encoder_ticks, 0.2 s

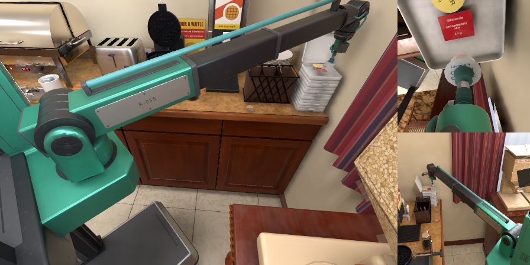R joints 12 98 270 277 0 -97 -59, 1046 -214 1120, 1 0 -100, 73 -68 0, 0. Torso joints 677. Camera 65 -479 1474, 47 56 -68, 77 -64 0
2187,3158,270,277,2049,941,1372,0,677

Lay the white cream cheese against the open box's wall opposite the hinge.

2187,3146,269,276,2052,948,1378,0,677
